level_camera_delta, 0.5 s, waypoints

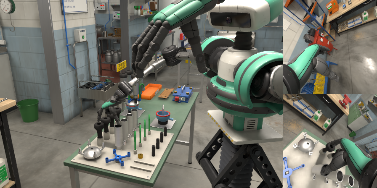R -183 602 1259, 1 100 1, -92 0 40, 96, tips 15 -12 123, 23 106 124, 6 106 125, -10 41 66, -21 39 59. L 53 112 453, 0 100 -1, 99 0 11, 96, tips 15 12 123, 21 -106 124, 4 -106 125, -13 -107 122, -28 -104 102. Base. Camera 780, 0 34 94, 100 1 0

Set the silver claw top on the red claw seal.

R411622434499494500499t500499500i500500500m500499500l500500500 L500500500 B500500500
